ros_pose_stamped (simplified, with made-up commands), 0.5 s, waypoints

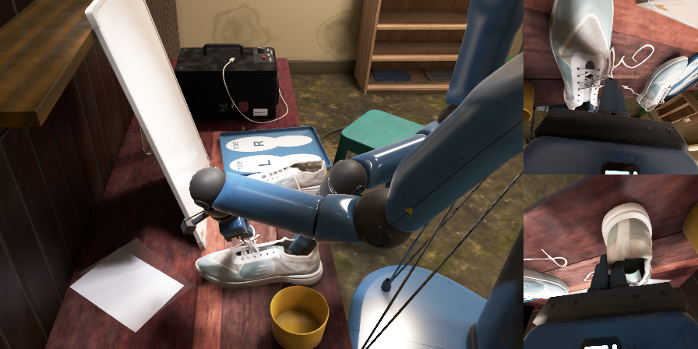R 395 14 57, 42 6 -91, -12 99 1, 8. L 508 44 97, -18 -44 -88, 39 -85 35, 0. Base. Camera 293 772 825, 19 -78 -60, -97 -25 1
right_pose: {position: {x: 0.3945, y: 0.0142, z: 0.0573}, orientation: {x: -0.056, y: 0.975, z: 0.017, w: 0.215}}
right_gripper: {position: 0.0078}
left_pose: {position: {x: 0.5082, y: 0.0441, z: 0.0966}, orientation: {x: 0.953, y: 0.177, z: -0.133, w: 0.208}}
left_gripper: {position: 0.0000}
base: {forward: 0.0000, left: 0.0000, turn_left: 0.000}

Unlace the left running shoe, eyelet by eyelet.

right_pose: {position: {x: 0.3942, y: 0.0136, z: 0.0536}, orientation: {x: -0.058, y: 0.975, z: 0.019, w: 0.214}}
right_gripper: {position: 0.0000}
left_pose: {position: {x: 0.5082, y: 0.0439, z: 0.0963}, orientation: {x: 0.953, y: 0.177, z: -0.133, w: 0.208}}
left_gripper: {position: 0.0190}
base: {forward: 0.0001, left: 0.0000, turn_left: 0.000}
